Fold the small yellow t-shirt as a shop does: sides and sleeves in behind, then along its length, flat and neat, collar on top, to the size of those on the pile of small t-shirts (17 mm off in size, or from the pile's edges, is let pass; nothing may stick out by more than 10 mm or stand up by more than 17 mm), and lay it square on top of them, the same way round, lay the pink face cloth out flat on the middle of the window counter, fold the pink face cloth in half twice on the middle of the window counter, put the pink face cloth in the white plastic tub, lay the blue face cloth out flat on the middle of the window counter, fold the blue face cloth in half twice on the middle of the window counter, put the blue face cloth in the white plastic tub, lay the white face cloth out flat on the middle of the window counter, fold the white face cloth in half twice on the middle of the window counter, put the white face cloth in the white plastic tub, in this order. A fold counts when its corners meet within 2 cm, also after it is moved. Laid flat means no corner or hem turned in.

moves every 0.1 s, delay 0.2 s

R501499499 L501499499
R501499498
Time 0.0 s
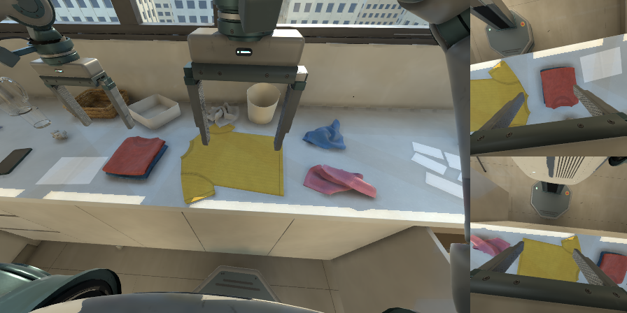C548 R506551306500600500401500511128e588500318 L408570348500600500401500511128e362491277 E506547

R500500496499500501500
R499501492497501502500
R497502488494502503500e503504501
R495502483491503504500e504504501
R492502478489504505500e505505501
R490501472486505507500e506508502
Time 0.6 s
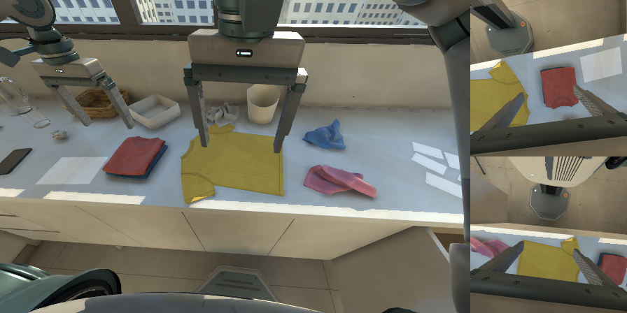C548 R506552305498600497401499512128e589501319 L408570348500600500401500511128e362491277 E506547

R488499467483506508500e508510503
R486496463480507509500e510511503
R484492460477509510500e511513503
R482488458474511510500e512514503
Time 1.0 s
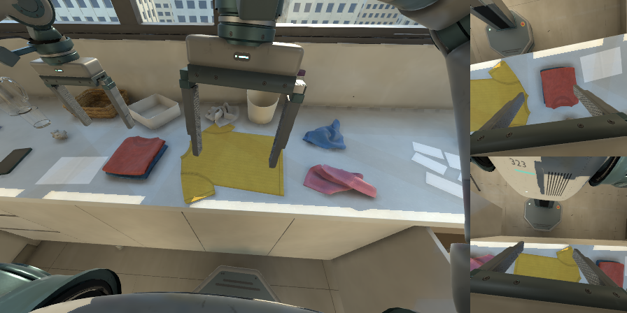C548 R502552297491598482402494518128e591502319 L408570348500600500401500511128e362491277 E506547

R479481457471513511500e513516503
R477474457468515511500e514517503
R475466460465517510500e516518503
R474459465463520509500e516520503
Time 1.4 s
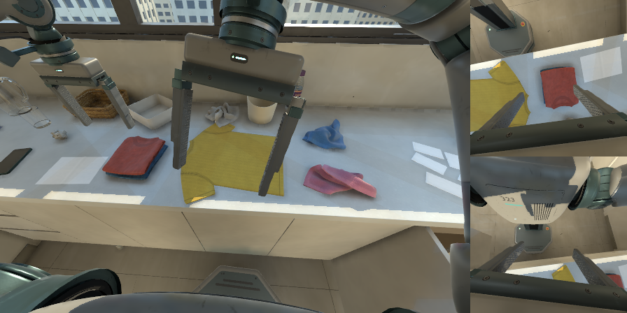C548 R496549283476587458406490532128e595506319 L408570348500600500401500511128e362491277 E506547

R472451473460522508500e518520502
R471446483458524507500e518522502
R470441495455525506500e518524502
R470440510453527504500e519524501
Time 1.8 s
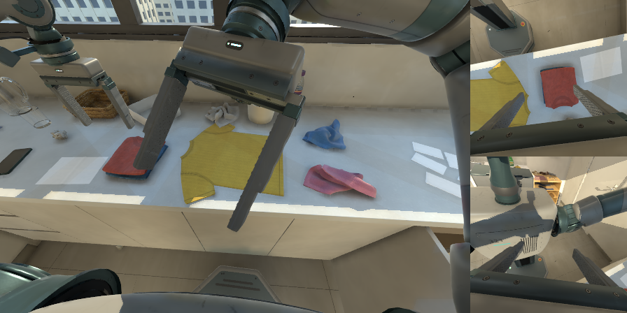C548 R487536271456561434416498554128e600511320 L408570348500600500401500511128e362491277 E506547

R471442525451529501500e519524500
R472447541450530499500e519523499
R474456556449531497500e518522498
R476468569449532495500e518523498
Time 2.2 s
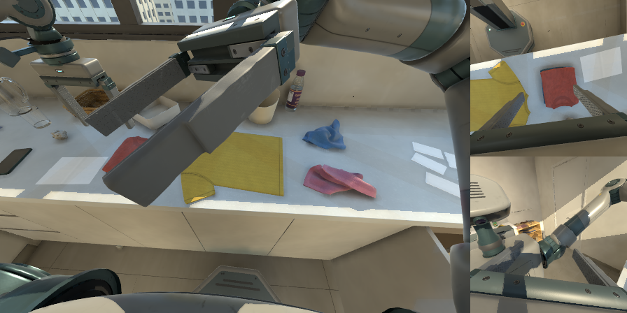C548 R476517273432520430436529571128e606517320 L408570348500600500401500511128e362491277 E506547

R480483579450532492500e516522498
R484499585450532490500e515518497
R489515588451532488500
R495531588452532487500
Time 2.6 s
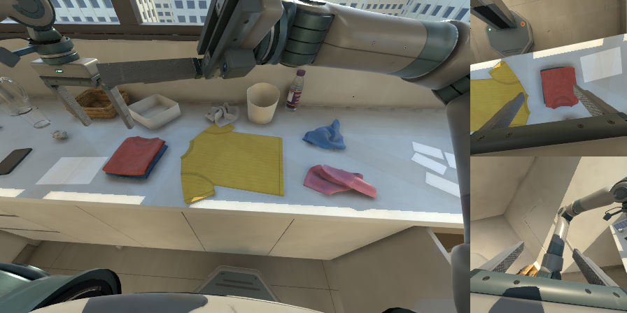C548 R467505294410490457463572559128e612524319 L408570348500600500401500511128e362491277 E506547

R503545584454531485500
R511559579455531484500e511510496
R519568571457531483500e510508496
R526578562458531481500e508508497
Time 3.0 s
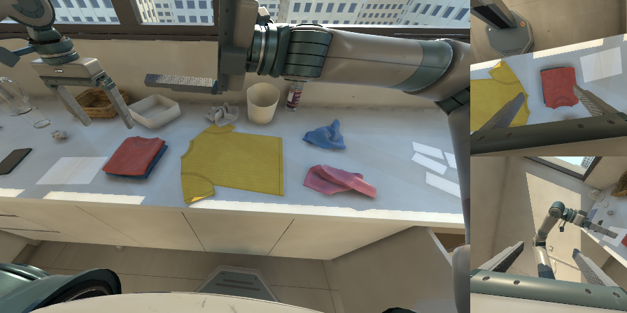C548 R465513324400491498491598518128e616528318 L408570348500600500401500511128e362491277 E506547

R533583551459530480500e507505497
R541587539461529480500e507503496
R548588527463528479500e507503496
R553586516465527479500e508502496
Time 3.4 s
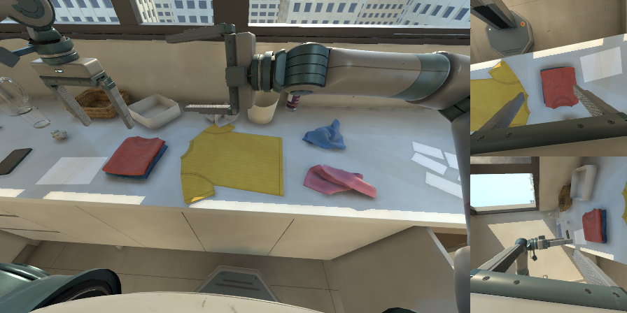C548 R472538347407519531508594467128e619531316 L408570348500600500401500511128e362491277 E506547

R557582505466525478500e506503497
R559577495468524478500e506501497
R561571486470522478500e505502497
R561564479473521478500e504503498
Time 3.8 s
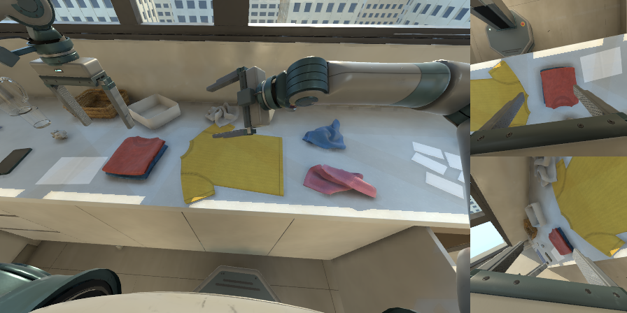C548 R489567354427555541511569428128e622532315 L408570348500600500401500511128e362491277 E506547

R561555474475519479500e505502497
R559547471477518479500e504501498
R556539469479516480500e504501498
R552532468481514481500e502502499
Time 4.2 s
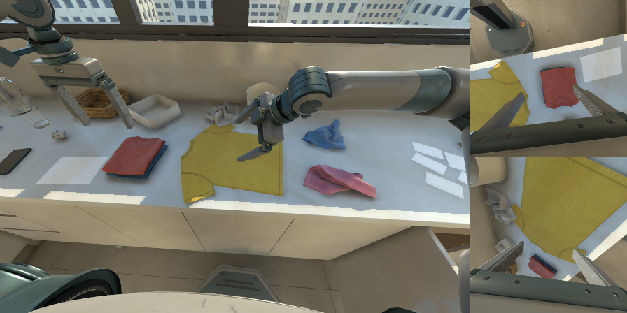C548 R509590348453582533503539408128e624534313 L408570348500600500401500511128e362491277 E506547

R548525469483512482500e501503500
R544520470485510484500e502502499
R539515473487508486500e501501499
R533511476489507487500e501501500
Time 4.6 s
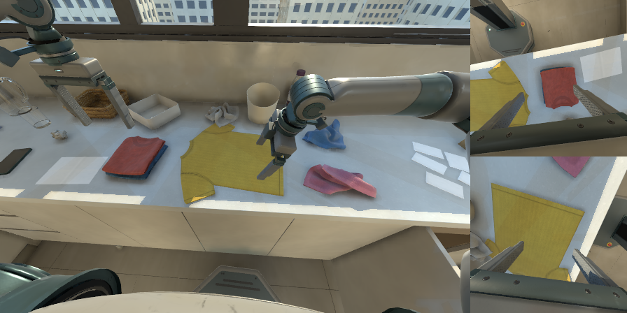C548 R527603338478596518492516402128e626534312 L408570348500600500401500511128e362491277 E506547

R528507479491506489500e501502500
R522505483493505491500
R517503486494503493500
R512502491
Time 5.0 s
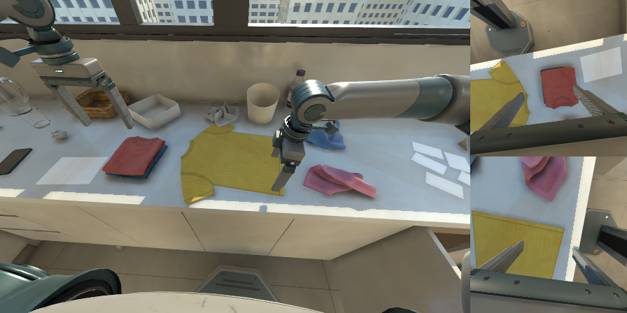C548 R539607330493600506484505401128e627535312 L408570348500600500401500511128e362491277 E506547

R507500495498501498500
hold
R501499498
hold
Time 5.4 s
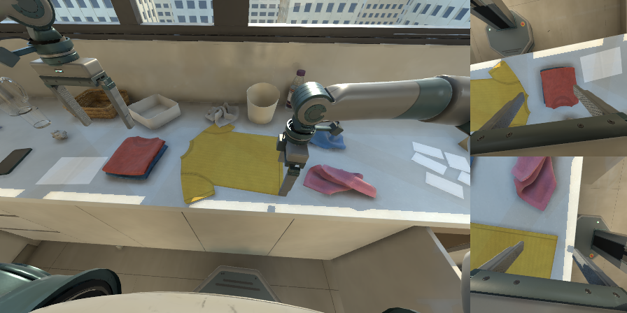C548 R543608326500600500482500402128e627535312 L408570348500600500401500511128e362491277 E506547

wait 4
R501499499
hold
R501499498
hold
hold
R501499499
hold
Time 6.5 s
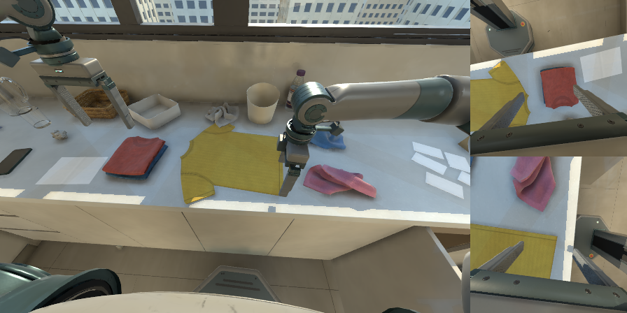C548 R543608326500600500481500402128e627535312 L408570348500600500401500511128e362491277 E506547

hold
L500499498
L499499497
L496499496
L494500495501499500500
L491501493501499499500e494504493
L489502492e493504490
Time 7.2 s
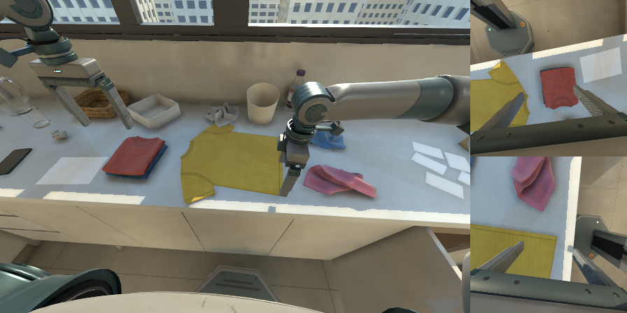C548 R543608326500600500481500402128e627535311 L407570348500600500401500511128e361492277 E506547

L487503490500499498500e492506489
L486503489500499498500e490509487
L484505488500498498500e488511486
L483506486500499498500e487512484
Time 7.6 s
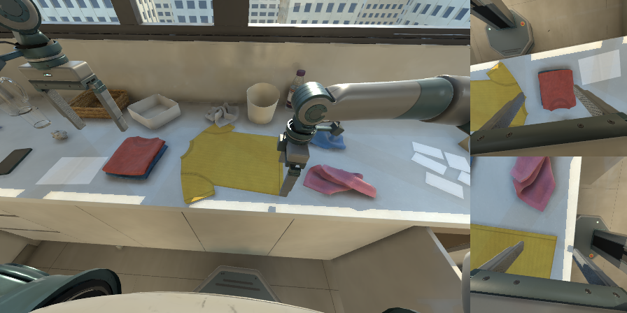C548 R543608326500600500481500402128e627535312 L403572345502600501400502509128e359493273 E506547

L483508485500499497500e486515483
L484510484500499497500e485517482
L485513483500500496500e484521482
L487515483500500496500e484523482
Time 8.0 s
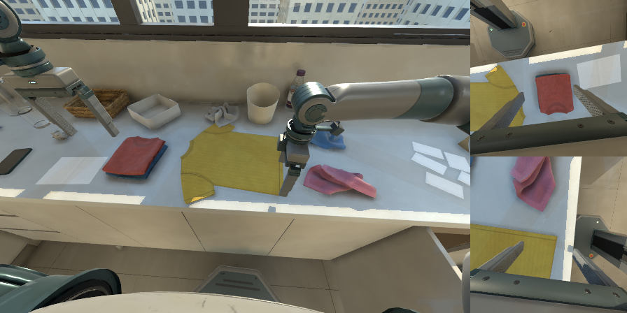C548 R543608326500600500481500402128e627535312 L397574341506600501400505508128e354498267 E506547

L490517482500501495500e484526483
L492519483500501495500e484529484
L495521483500502494500e485531485
L499523484500503494500
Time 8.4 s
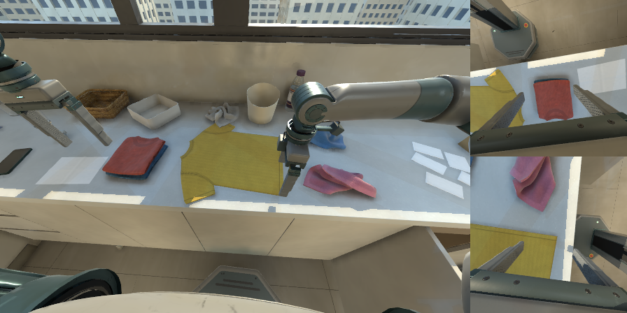C548 R543608326500600500481500402128e627535312 L393580336511599501401511508128e348506260 E506547

L504525485500505493500
L508526486500506493500e487539493
L513527487500507493500e488542496
L518527488501508492500e491544501
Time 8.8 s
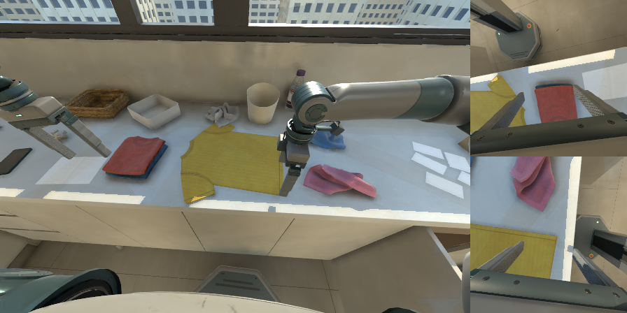C548 R544608326500600500481500402128e627535312 L392588331519598501403519512128e342518255 E506547

L523527490501510492500e493546506
L528527492501512492500e494547509
L533525493501513493500e496549515
L537524495501514493500e499549520
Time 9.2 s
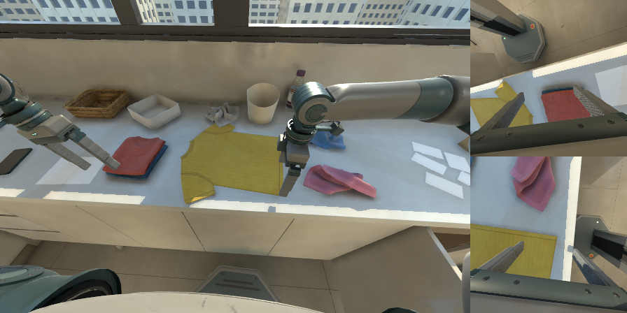C548 R544608326500600500481500402128e627535312 L398598328528596499406528522128e339532253 E506547

L540521496502515493500e502548523
L544519497503517493500e504545528
L546516498503518494500e507541532
L548513499504519495500e510536536
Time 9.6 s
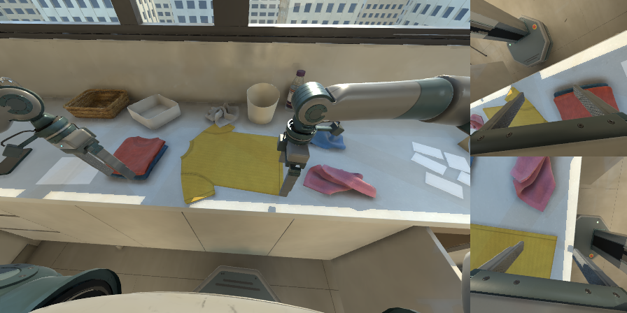C548 R544608326500600500481500402128e627535312 L410606326536593495414535538128e338547259 E506547

L549510499504519496500e513530540
L549508498505520497500e515526541
L549505497505521498500e517520544
L547503497506521498500e520516544
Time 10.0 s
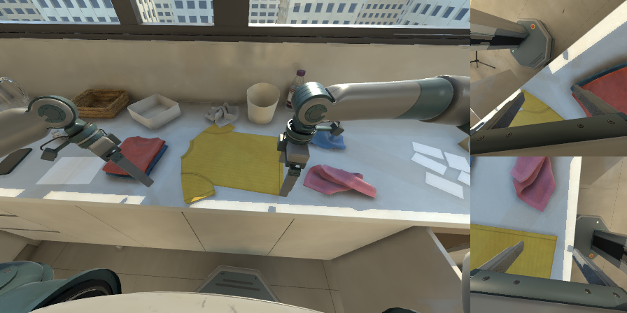C548 R544608326500600500481500402128e627535312 L426611326540591491427537557128e341559269 E506547

L546501496506522499500e522512546
L543499496506522500500e522506545
L541499494506522502500e524499547
L537497494507521503500e525494545
